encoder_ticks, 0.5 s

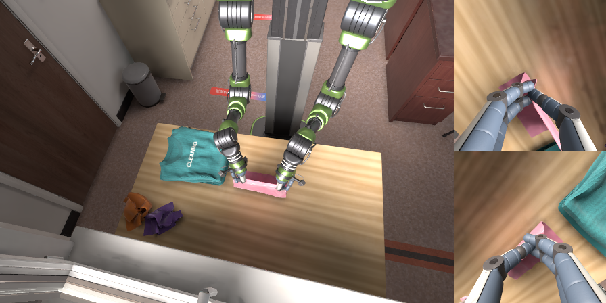R joints -2 8 110 27 -80 136, 574 -153 935, 16 0 -99, -66 -74 -10, 0, tips 0 0 143, 12 -2 145, -12 4 147. L joints -20 10 107 4 -71 163, 574 50 935, 16 7 -98, 82 -57 10, 0, tips 0 5 145, 12 -3 147, -12 -1 147. Torso joints 648. Base. Camera 951 5 2022, -41 -19 -89, -21 97 -11
2021,2138,3298,2359,1142,3598,0,0,0,143,12,-2,145,-12,4,147,1819,2161,3268,2097,1240,3903,0,0,5,145,12,-3,147,-12,-1,147,648,0,0,2048

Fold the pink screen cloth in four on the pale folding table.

2026,2212,3136,2371,1186,3572,0,0,25,126,12,-21,132,-12,-20,132,1843,2232,3109,2120,1289,3882,0,0,-25,124,12,24,132,-12,24,132,648,0,0,2048
